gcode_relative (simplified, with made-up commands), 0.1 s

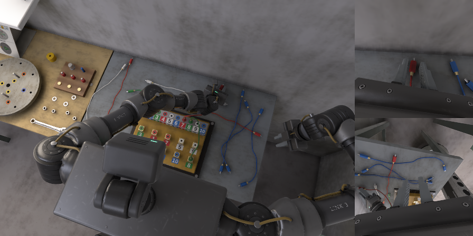R 413 -381 197, -13 28 -95, -91 -42 0, 21. L 653 -93 29, 78 -15 -60, -19 -98 0, 26. Base. Camera 83 -101 1238, 27 13 -95, 32 -95 -4

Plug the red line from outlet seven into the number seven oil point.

T2 G91 G1 X0.5 Y0.2 Z-3.7
